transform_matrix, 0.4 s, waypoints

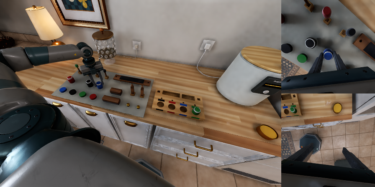R 370 -424 1227, 0 0 -100, 0 -100 0, 128. L 440 584 964, 0 0 -100, 86 -50 0, 43. Base. Head 30 50. Camera 120 39 1504, 56 32 -77, 50 -87 0
right matrix: 1.000 0.000 -0.002 0.370 0.000 -1.000 0.000 -0.424 -0.002 0.000 -1.000 1.227; gripper: 0.128
left matrix: 0.504 0.864 -0.005 0.440 0.864 -0.504 -0.003 0.584 -0.005 -0.003 -1.000 0.964; gripper: 0.043
base: 0.000 0.000 0.000
head: 0.523 0.870

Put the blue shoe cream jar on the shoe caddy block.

right matrix: 1.000 0.000 -0.001 0.370 0.000 -1.000 0.001 -0.424 -0.001 -0.001 -1.000 1.227
left matrix: 0.506 0.863 0.002 0.446 0.863 -0.506 -0.004 0.546 -0.002 0.004 -1.000 1.019; gripper: 0.033
base: 0.000 0.000 -0.001
